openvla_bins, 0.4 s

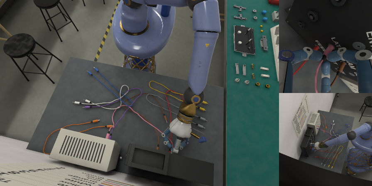R 137 239 663, -24 91 34, -92 -10 -38, 12, tips 0 -16 132, 12 7 131, -11 7 131. Base. Camera 809, 2 -39 -92

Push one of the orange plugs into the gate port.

132 115 123 128 128 128 52 128 128 128 128 128 128 128 128 128 128 128 128
